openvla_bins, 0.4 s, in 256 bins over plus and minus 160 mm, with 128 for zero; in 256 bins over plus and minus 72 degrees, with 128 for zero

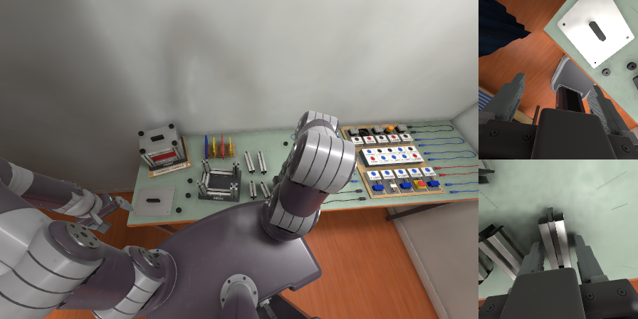R 202 150 903, 0 50 87, 100 -6 4, 47. L -440 202 651, -1 49 87, 79 -53 31, 94. Base. Camera 882, 0 -49 -87

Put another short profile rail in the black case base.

128 128 128 128 128 128 54 128 128 128 128 128 128 255 128 128 128
